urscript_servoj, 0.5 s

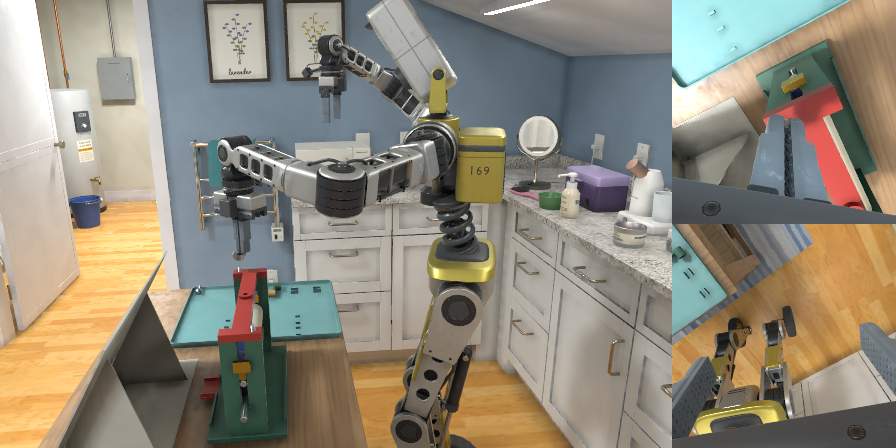R joints 125 50 -87 98 -62 115 -125, 380 -238 482, 0 0 -100, 0 -100 0, 110. L joints 79 70 -71 101 -92 99 101, 423 367 260, 0 0 -100, -94 34 0, 3. Torso joints 467. Base. Camera -62 1388 635, 25 -93 -28, -97 -25 -2
servoj([2.1771, 0.8749, -1.5156, 1.7102, -1.0766, 2.0110, -2.1822]) # right
rq_move(0) # right
servoj([1.3762, 1.2177, -1.2366, 1.7705, -1.6066, 1.7347, 1.7603]) # left
rq_move(248) # left
set_torso([0.467])
set_base([0.000, 0.000, 0.0000])

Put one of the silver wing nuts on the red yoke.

servoj([1.3618, 1.2279, -1.2407, 1.7662, -1.6135, 1.7180, 1.7560]) # left
rq_move(255) # left
set_base([0.000, 0.000, -0.0002])
